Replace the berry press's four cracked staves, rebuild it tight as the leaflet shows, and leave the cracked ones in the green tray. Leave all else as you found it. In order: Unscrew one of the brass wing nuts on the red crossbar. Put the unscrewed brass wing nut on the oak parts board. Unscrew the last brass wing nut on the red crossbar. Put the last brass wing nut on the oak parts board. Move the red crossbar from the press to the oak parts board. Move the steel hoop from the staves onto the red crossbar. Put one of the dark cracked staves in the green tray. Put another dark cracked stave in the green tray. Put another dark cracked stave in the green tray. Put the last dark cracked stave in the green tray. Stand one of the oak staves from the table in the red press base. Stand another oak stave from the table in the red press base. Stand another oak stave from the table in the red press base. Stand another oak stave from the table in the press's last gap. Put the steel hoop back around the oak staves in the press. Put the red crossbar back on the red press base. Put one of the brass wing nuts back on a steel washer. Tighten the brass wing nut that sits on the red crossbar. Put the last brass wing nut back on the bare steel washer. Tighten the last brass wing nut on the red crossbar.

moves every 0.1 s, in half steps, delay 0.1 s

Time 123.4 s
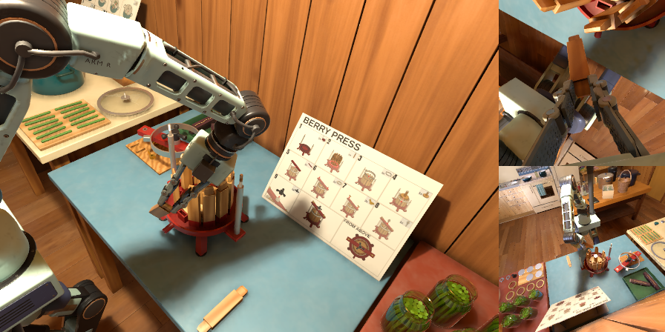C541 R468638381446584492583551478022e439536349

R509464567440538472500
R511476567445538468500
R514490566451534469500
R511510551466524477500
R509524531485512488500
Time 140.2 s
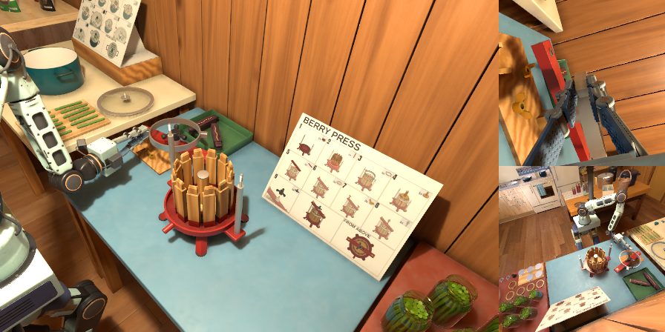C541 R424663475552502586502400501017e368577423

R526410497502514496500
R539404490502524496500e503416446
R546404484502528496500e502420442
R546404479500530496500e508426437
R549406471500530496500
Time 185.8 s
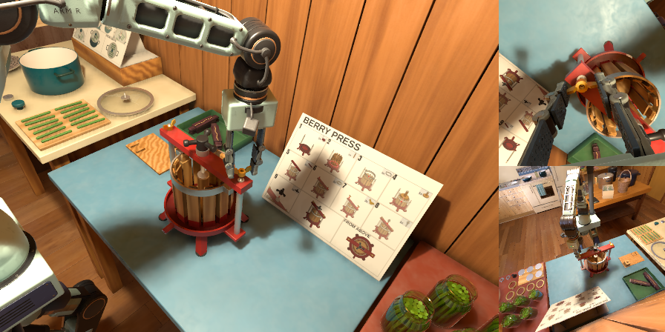C541 R506621390499600501404499472042e428530357

hold
R500500500
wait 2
R500506500500504502500
R500512500500514502500
R500510500500536500500
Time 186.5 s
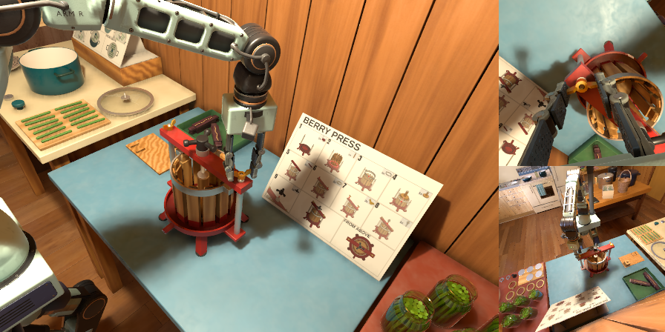C541 R506623390498600501403499474042e429530357

R500504500500558498500
R500504500500576500500
R500504500498582500500e494498503
R500504500498566500500
R500504500500546500510
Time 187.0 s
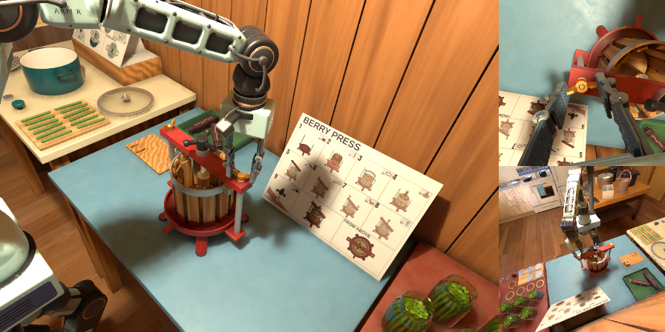C541 R506623390499600502406499534042e428530358

R500504500500524500500
hold
hold
R498498498
R493498487
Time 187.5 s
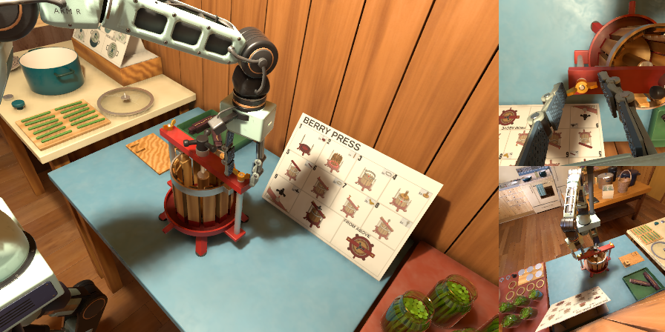C541 R506624390500600502412498548052e428530359

R486500475
R485500472
R486502477
R493500487
hold
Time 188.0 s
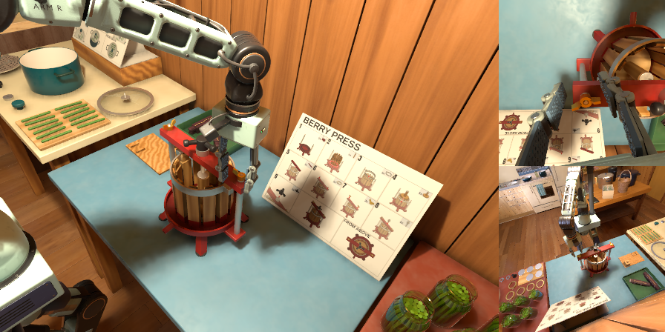C541 R503624384500600502412499548052e424528356

hold
R500500500498500500460
R500500500500500500460
R500500500500500500460
R500500500500502500460
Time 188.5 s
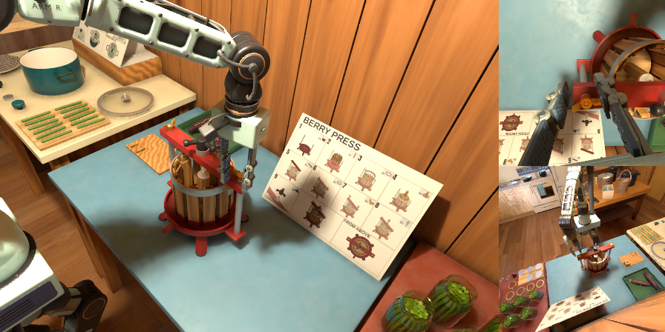C541 R503624384500600502412499548033e424528356

R500500500
hold
hold
hold
R498502504
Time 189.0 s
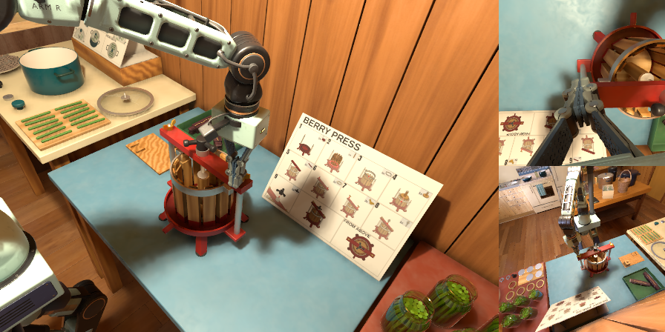C541 R503624384500600502412499548000e424528356

R484504522
R476504544
R490502555
R520502556
R544502541
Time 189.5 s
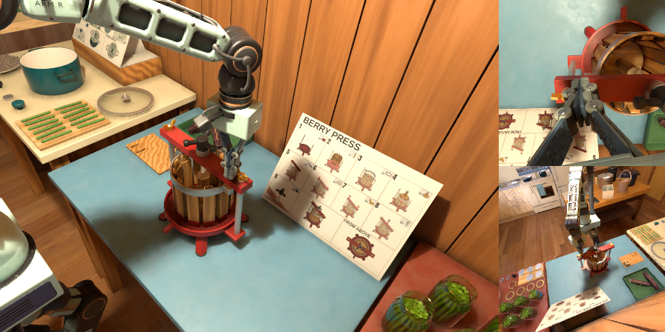C541 R500625393500600502413499549000e423528358

R559500514
R556500481
R543502456
R512500441
R484500440
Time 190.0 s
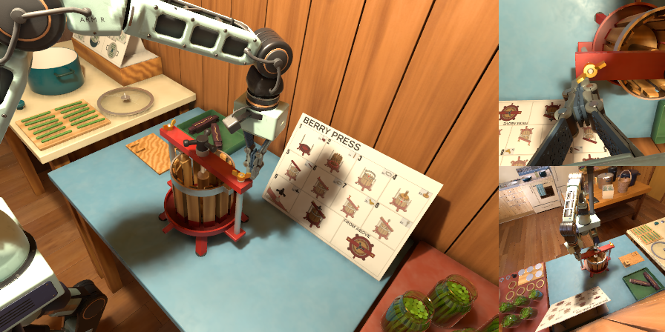C541 R513625391499600502412498548000e433534362

R458498456
R442498480
R442500514498498500500
R456500540
R480500558
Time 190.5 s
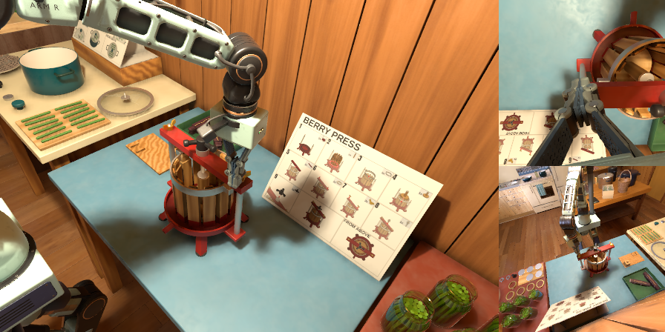C541 R501625386501600502412500548000e423528357

R510500561
R540502546
R558502524
R559500490
R548502461e532514485
